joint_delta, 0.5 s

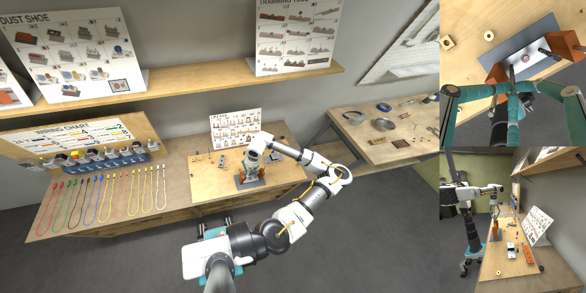R joints 93 72 -91 121 -88 92 20, 377 -279 183, -2 -1 -100, -87 -49 3, 5, tips 0 -8 198, 7 5 198, -8 5 198. Torso joints 433. Base. Camera 50 -25 1085, 53 -11 -84, -21 -98 0

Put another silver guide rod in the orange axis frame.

R495497498496496499499495t500510497i486491493m515493494 B500500500
